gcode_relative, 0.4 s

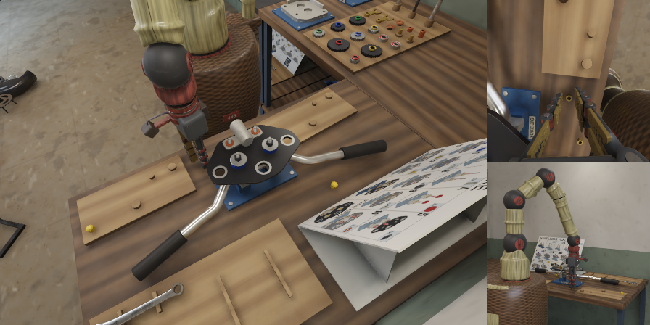R 385 -161 888, 0 0 -100, -98 -21 0, 27. Camera 807 -197 1422, -54 20 -82, 43 90 -7

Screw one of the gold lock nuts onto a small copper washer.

G91 G1 X1.2 Y-1.6 Z-7.7
